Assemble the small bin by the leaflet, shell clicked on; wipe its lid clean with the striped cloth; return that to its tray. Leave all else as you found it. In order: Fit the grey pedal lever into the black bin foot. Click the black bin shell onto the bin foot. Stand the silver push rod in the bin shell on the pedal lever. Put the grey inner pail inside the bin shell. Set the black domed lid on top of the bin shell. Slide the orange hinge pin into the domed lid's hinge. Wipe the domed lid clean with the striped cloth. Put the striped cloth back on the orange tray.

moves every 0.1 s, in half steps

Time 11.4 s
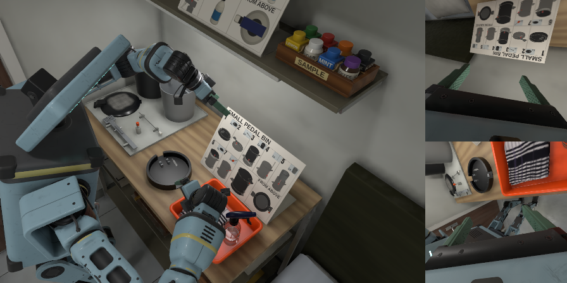C546 R486724400465578552548563439110e476684299 L516677465568573505472520594110e426666512

L556464534525518450500
L547458528527520448500
L538452522531524447500
L526450513537526448500
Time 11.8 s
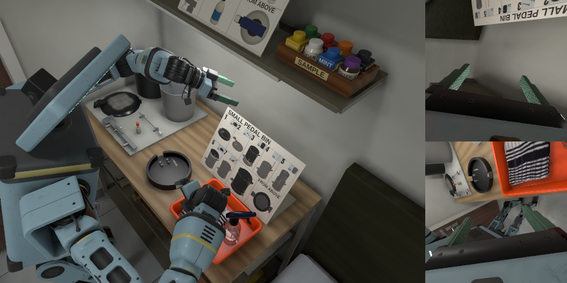C546 R486724400465578552548563439110e476684299 L527667471593536503496503600110e422670519

L513454505539528449500
L502456492543530448500
L488464481549532449500e473522533
L474472468553534452500e468520534
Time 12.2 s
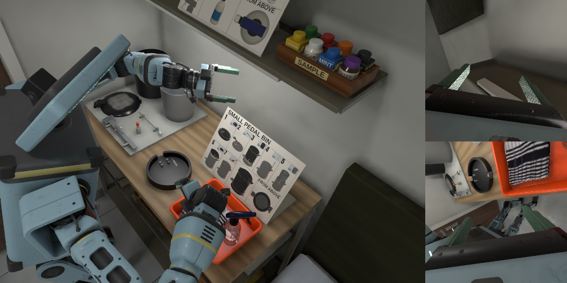C546 R486724400465578552548563439110e476684299 L526658469599501486514467593110e417675526

L461484459554536454500e469524532
L449502451558538455500e469530532
L436516444562540458500e467528532
L424534442563540460500e465528530
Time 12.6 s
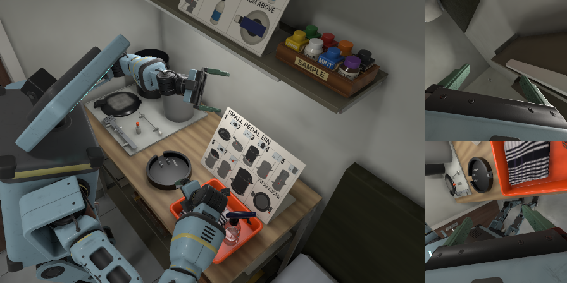C546 R486724400465578552548563439110e476684299 L514660457587483454519425563110e410681533

L416552440565540460500e463526529
L410572443565542464500
L405592448566542467500
L401602457566542469500
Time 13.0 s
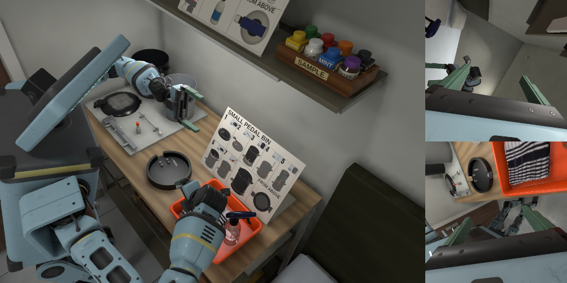C546 R486724400465578552548563439110e476684299 L493677446564494423507401514110e402686539

L398616469567542473500e461522523
L397624483566542475500e461524521
L399630495566542479500e461520519
L402632508563540480500e462518517
